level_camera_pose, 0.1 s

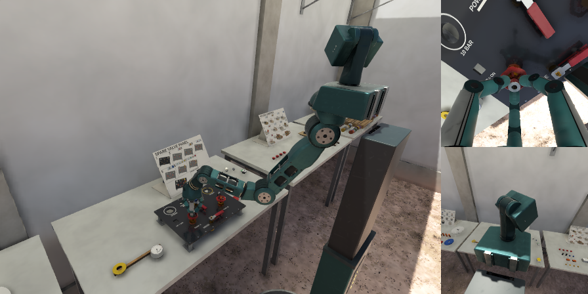R -106 768 912, 0 100 0, 87 0 -49, 20, tips 0 -18 152, 16 9 152, -16 9 153. Base. Camera 899, 2 42 91, 100 -4 0
R474692478500600500587500451020t500500500i500500500m500500500 B500500500

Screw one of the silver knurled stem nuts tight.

R474692478500600500564500423013t500505500i496498500m501500499
